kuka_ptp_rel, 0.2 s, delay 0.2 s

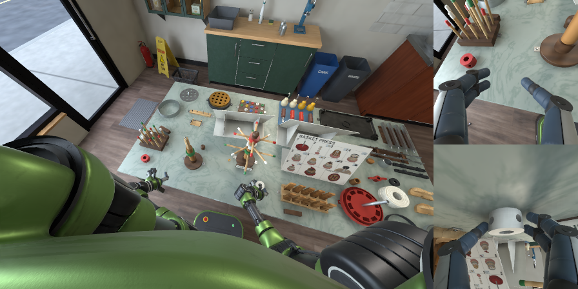R joints -31 -11 72 -51 -87 -1, 398 -221 22, 61 -29 -74, 44 90 1, 59, tips 0 -37 145, 12 42 146, -12 36 146. L joints 70 -20 99 45 -95 -2, 326 428 130, 71 23 -66, 7 -96 -26, 52, tips 0 35 145, 12 -34 147, -12 -34 146. Torso joints 840. Base. Camera 97 14 1009, 49 10 -86, 20 -98 0

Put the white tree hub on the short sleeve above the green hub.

R: GRIP(39.4)
R: SET_thumb({thumb_x 0.0, thumb_y 12.7, thumb_z -3.9})
R: SET_index({index_x 0.0, index_y -12.9, index_z -1.1})
R: SET_middle({middle_x 0.0, middle_y -8.0, middle_z -1.9})
L: GRIP(52.0)
